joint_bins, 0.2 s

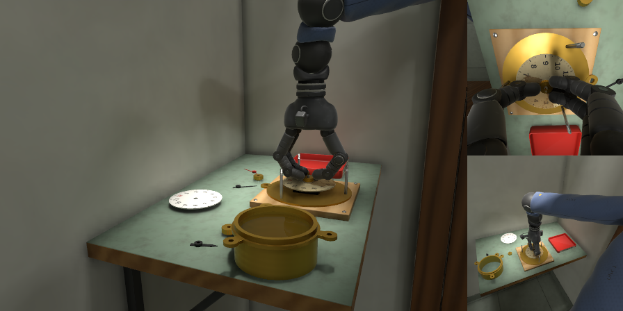R joints 118 23 -109 111 -74 21 136, 682 -16 46, 0 0 -100, 75 66 0, 13, tips 0 -19 158, 15 16 160, -15 17 160. Torso joints 451. Base. Camera 41 374 279, 92 -31 -23, -33 -94 -3

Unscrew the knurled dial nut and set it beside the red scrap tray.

133 127 122 128 134 131 56 0 128 131 125 128 125 126 128 125 126 127 128 128 128
